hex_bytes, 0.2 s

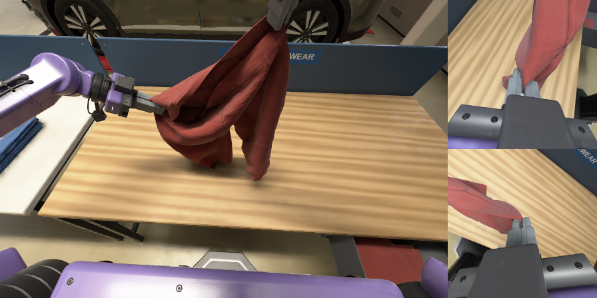R 92 114 356, 1 86 50, 78 -32 54, 4. L -180 340 388, 80 57 18, 13 12 -98, 7. Base. Head 3 54. Camera 1471, 0 81 58, 100 0 0

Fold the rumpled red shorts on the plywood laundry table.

7D77FD88A7F77EE645FC28077C97067D67D183EF08800800800800800
